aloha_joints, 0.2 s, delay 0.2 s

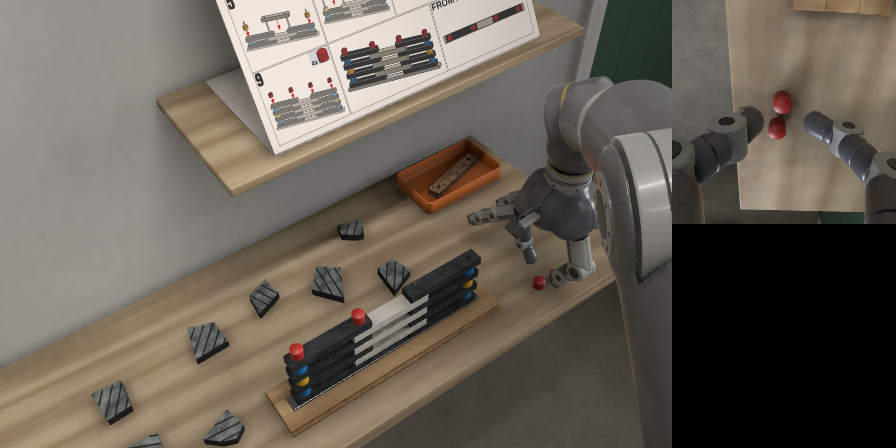R joints 1 42 -16 83 -4 65 -63, 680 -129 52, 1 1 -100, 92 40 1, 30, tips 0 -28 176, 30 125 157, 0 26 178, -30 124 157. Torso joints 631. Base. Camera 64 249 847, 69 -7 -72, -17 -98 -6
[0.019, 0.740, -0.286, 1.457, -0.062, 1.137, -1.094, 0.20, 0.000, -0.028, 0.176, 0.030, 0.125, 0.157, 0.000, 0.026, 0.178, -0.030, 0.124, 0.157, 0.631, 0.000, 0.000, 0.000]

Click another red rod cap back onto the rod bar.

[0.020, 0.744, -0.283, 1.470, -0.050, 1.108, -1.087, 0.20, 0.000, -0.029, 0.175, 0.030, 0.124, 0.157, 0.000, 0.025, 0.178, -0.030, 0.124, 0.157, 0.631, 0.000, 0.000, 0.000]
